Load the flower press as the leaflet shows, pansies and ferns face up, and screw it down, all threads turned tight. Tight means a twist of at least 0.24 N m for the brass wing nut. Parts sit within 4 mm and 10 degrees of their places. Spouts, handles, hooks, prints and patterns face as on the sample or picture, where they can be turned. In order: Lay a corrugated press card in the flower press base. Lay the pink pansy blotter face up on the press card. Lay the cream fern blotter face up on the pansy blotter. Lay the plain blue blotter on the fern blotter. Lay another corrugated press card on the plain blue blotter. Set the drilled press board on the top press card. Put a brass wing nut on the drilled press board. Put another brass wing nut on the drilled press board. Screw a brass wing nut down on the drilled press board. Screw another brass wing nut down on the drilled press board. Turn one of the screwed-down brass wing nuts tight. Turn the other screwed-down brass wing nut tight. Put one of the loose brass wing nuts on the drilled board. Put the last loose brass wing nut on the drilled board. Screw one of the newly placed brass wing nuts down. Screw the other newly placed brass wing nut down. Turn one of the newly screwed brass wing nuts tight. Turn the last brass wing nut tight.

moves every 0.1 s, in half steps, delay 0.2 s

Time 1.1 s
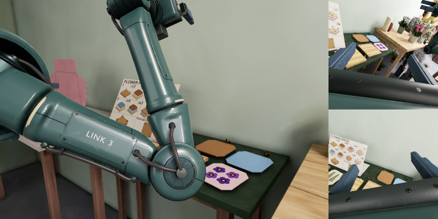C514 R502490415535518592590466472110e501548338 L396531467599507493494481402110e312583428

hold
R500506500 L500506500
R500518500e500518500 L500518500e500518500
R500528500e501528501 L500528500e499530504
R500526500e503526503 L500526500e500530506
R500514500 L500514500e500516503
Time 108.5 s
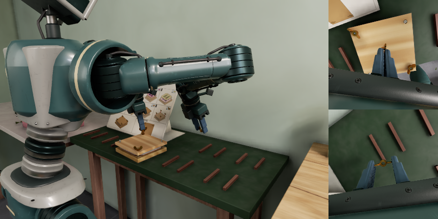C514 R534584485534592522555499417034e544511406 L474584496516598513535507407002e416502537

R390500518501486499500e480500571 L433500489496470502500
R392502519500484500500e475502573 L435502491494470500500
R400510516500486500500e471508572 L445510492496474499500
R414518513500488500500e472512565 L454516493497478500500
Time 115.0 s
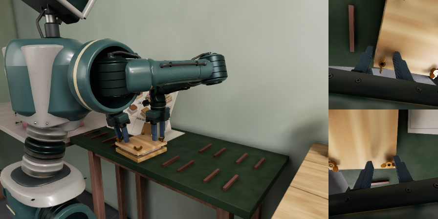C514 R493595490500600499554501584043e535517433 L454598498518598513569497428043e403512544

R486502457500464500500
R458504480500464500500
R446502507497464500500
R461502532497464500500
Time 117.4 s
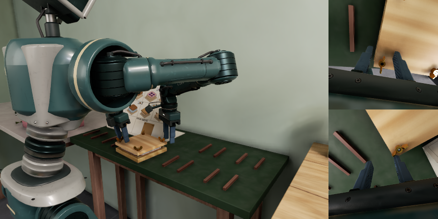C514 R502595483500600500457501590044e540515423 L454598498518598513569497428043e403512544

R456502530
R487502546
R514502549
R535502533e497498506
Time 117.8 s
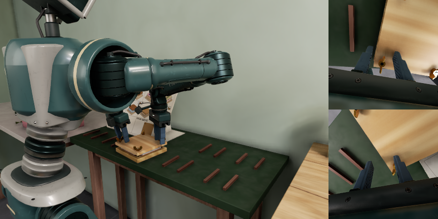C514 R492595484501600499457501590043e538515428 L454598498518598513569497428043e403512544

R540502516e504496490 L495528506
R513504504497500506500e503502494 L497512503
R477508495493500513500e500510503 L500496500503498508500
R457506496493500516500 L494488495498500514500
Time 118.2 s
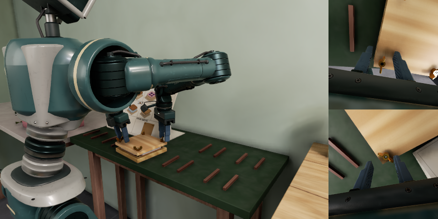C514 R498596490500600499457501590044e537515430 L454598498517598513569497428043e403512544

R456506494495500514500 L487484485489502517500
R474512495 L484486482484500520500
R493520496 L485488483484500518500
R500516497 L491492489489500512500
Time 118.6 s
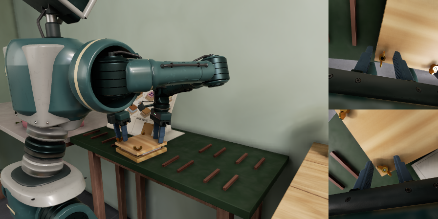C514 R490597489490599495457500590043e536518431 L452595496507599508569501428043e404510543

L497498497496500504500
R501510499499500501500 L500502500
hold
hold
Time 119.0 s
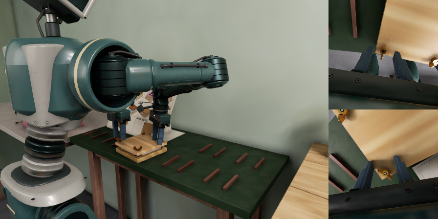C514 R490598488490599494457501590043e536519432 L451594494500600501569501428043e403509543

hold
hold
L500502503
L500504503
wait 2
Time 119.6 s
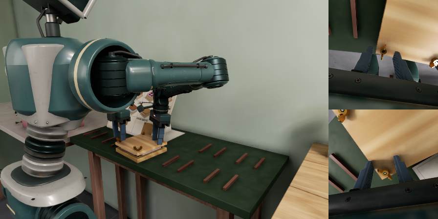C514 R490598488489599494457501590043e536519432 L450594494500600501569501428043e403509543

hold
R501522496 L471500492500484500500
R503534494 L444502489500468500500
R504538493 L445502506500464500500e455498510
R504540493 L464502529501464501500
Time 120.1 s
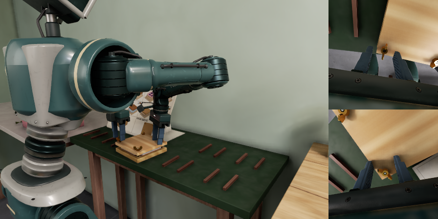C514 R490598488489599494457501590043e536519432 L448594494500600501573501431043e402510544

R503542491 L494502547500464503500
L523502552500464500500
L542500531500464500500
L548500504500464500500
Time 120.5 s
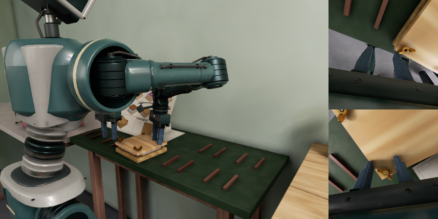C514 R490598488490599495457501590043e536519432 L440595498500600501589500454044e392510546

L540502477500462500500
L527502460500462500500
L502502442500464500500e546506489
L481502436500466500500e536508490
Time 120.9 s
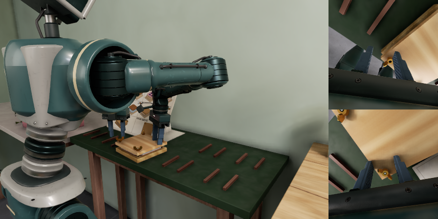C514 R490598488490599495457501590043e536519432 L447595499500600501598500480043e396511545

L462502459499464501500e508506497
L456500494499464501500e472502509
L464500529499464501500
L483502553499464501500
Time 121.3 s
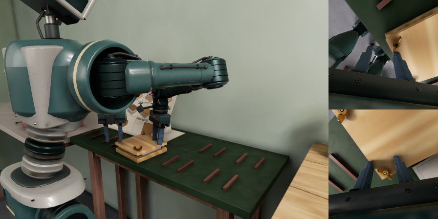C514 R490598488490599495457501590043e536519432 L444595488500600502600499508044e403513544

L512502552499470501500
L536502534500478500500
L548502507501486501500
L549502483
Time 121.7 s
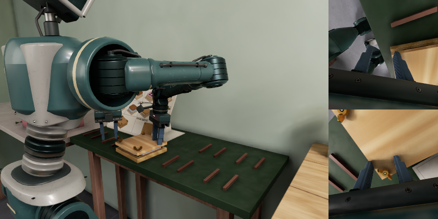C514 R490598488490599495457501590043e536519432 L440595496500600500594500533043e392513546

L531502455
L509502437e556502484
L479502453e521500495
L454502487e476506508
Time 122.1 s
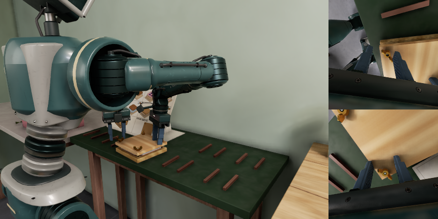C514 R490598488490599495457501590043e536519432 L448595493499600502592500539043e402515544

L451500528
L468500558
L503502561
L534502543
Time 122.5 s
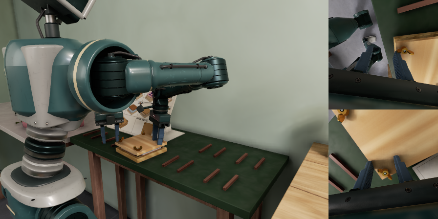C514 R490598488490599495457501590043e536519432 L441595489500600501592499539044e399515545

L549502513
L548502484
L534502455
L511502439e556504484
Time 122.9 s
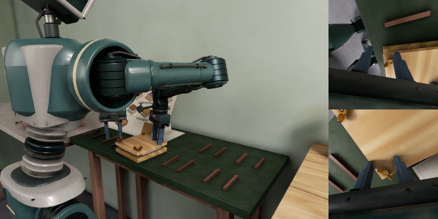C514 R490598488490599495457501590043e536519432 L445595497499600501592500539043e395514546

L477502454
L454502487
L451502528
L468502558
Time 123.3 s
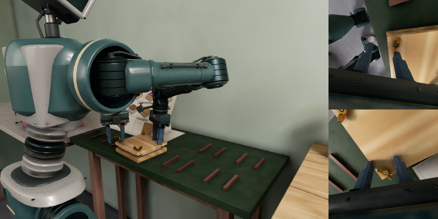C514 R490598488490599495457500590043e536519432 L447595487500600502592499539044e405515543

L503502561
L534502543
L549502513
L546502486
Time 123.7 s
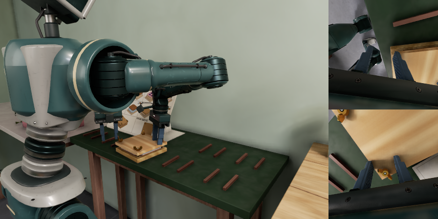C514 R490598488490599495457501590043e536519432 L440595495500600501592500539043e393514546

L531502466e549504489
R503538491 L516502463e541500489
R501518496 L510500490
R504498501500500500500 L512500522
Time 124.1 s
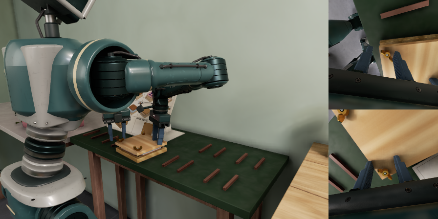C514 R490598488490599495457501590043e536519432 L448595495500600501592500539043e401515544

R520486511505500489500 L508500524
R535482519511500480500
R524488512508500486500 L500500500
R509496505
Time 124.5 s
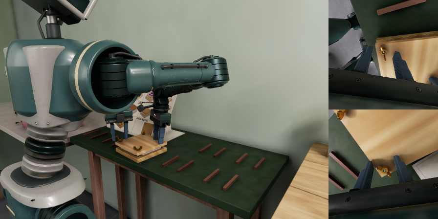C514 R492597489494600496457501590043e536518432 L451595495500600501592500539043e402515544

hold
hold
hold
hold
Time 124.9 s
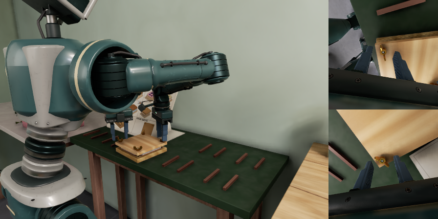C514 R495595491500600499457501590043e536516432 L451595495500600501592500539043e402514544

R500504500
L500502497
hold
hold
hold
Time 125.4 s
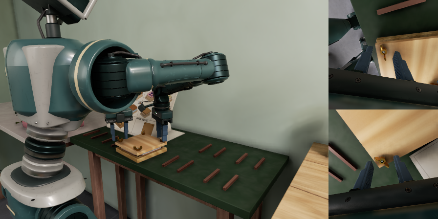C514 R495596491500600499457501590043e536516432 L451595494500600501592500539043e402515544

R499502499500500500460 L500500500500500500460
R498500496500502500460 L500500500500502500460
R500500497500502500461 L500500500500502500460
R500500500500508500500 L500502500500508500500
R500502500499542499500e497496506 L500502500500542500500
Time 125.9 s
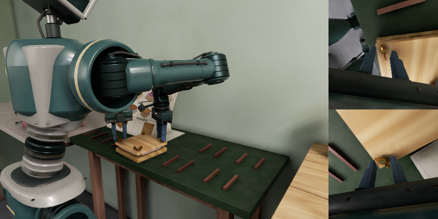C514 R495596490500600499458501591026e536516432 L451595494500600501592500538026e402515544

R500502500499580499500 L499502501500580500500
R500502500500598500500 L500502500499598499500
R500502500500600500500 L500502500499600499500
R500502500500602500500e499500499 L500502500497602500500e507482496
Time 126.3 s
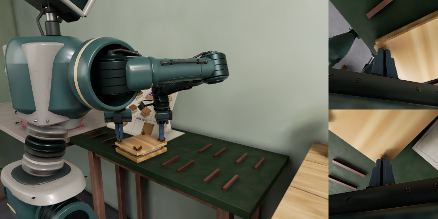C514 R495596490501600499498501600002e536515432 L450595494500600501600500498002e403513544

R500502500500602500500 L500502500499602501500
R500502503499602501500 L500502500500602500500
R500502503499602501500 L501502499497602500500
R501502501500602500500 L501502499497602500500e506486497
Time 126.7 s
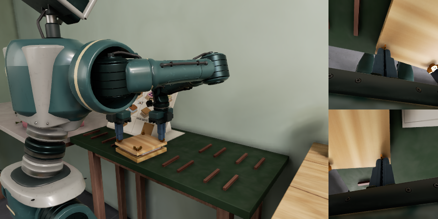C514 R495596490501600499568500573002e536516432 L450595494500600502570501429002e404510543

R500502500499602499500 L501502499497602500500
R500502500497604500500e499500504 L501502499499602501500
R500502500499602501500 L500502500499602501500
R500502500499604501500 L501502499499604501500e510488495
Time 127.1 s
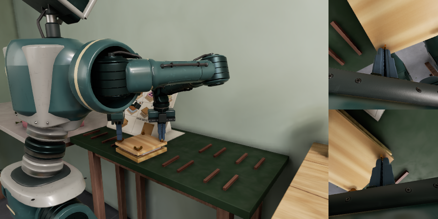C514 R495596491501600500600499505002e536517431 L450595494500600501500501400002e405507543

R500502500497606500500 L501502499499604501500
R500502500499606501500 L500504497497606500500
R500502503499598501500 L498504496497600500500e504490496
R500502503499566501500 L500504494497566500500
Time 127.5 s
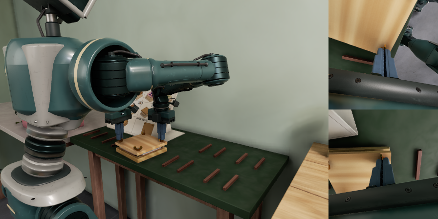C514 R495596490501600499576499435002e536517431 L451595495500600502432501427002e406505542

hold
hold
R500502506
R500500500500500500500 L500500500500500500500
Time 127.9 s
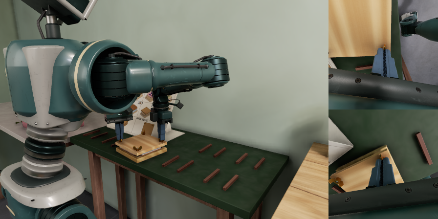C514 R495596490501600499549498413003e536519431 L451595495500600502411501455003e406503541

hold
hold
hold
R500500500500500500500 L500500500500500500500
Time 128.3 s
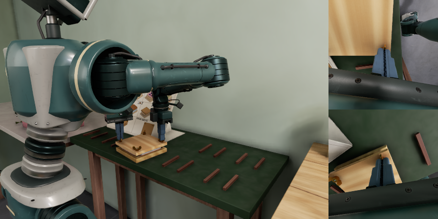C514 R495596489502600498551497414003e536518431 L451595496500600502411501454002e406503542

hold
hold
hold
R500500500500500500500 L500500500
hold
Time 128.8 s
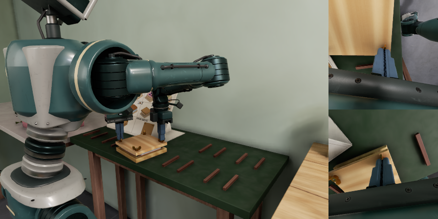C514 R495596489502600498552497415002e536518431 L451595496500600502411501454002e406503542

hold
hold
hold
R500502506501506501540 L498502493500502500540
R502502510503508503540 L498502487497502500540
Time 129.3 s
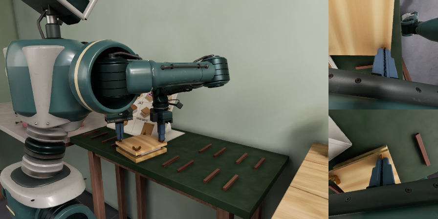C514 R495596489502600498553497415002e536518431 L451595496500600502411501454002e406503542

R503502508501504501538 L500502492497500500536
R500498503 L500498497
R499482499 L500484500
R501464496 L497464506
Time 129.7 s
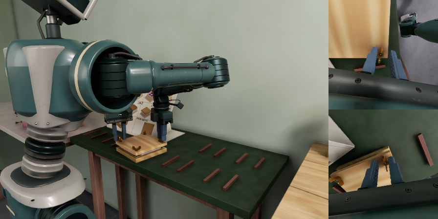C514 R495596491501600499550499414027e536519431 L451596494500600501411501454030e406504542

R509446478500492500500 L489446523501492501500
R517434458500482500500 L480436542501482501500
R521434443500476500500 L473436552500476500500
R524442440500474500500 L472444556500476500500e419472504
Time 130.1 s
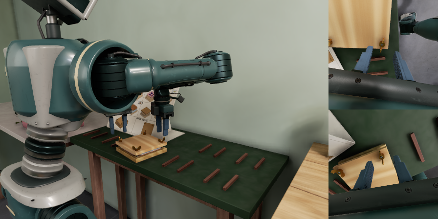C514 R496587487501600499554499416043e538515428 L449586498500600501413501450043e402499542

R520460453500480500500 L479460543500482500500e439478501
R512476470500488500500 L487476526500490500500
R505488486 L493488516501494501500
hold
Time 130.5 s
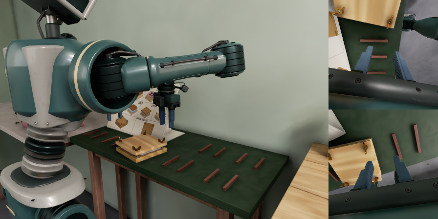C514 R501576476501600500567499425043e542509415 L444575508501600501422501437043e385493543

L500500500500500500500
hold
R500500500
hold
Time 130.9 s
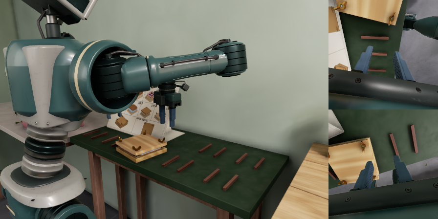C514 R501575475501600500568499426043e542508413 L443574509500600501423501436043e383492543

hold
hold
hold
hold
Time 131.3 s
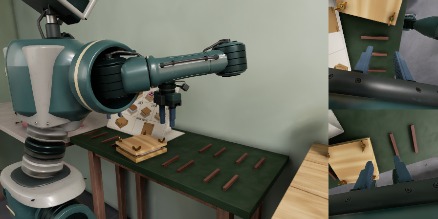C514 R501575475501600499567499426043e542508413 L443574509500600501423501436043e383492543

hold
hold
hold
hold
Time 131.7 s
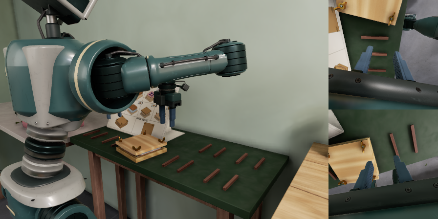C514 R501575475501600499567499426043e542508413 L443574509500600501423501436043e383492543

done
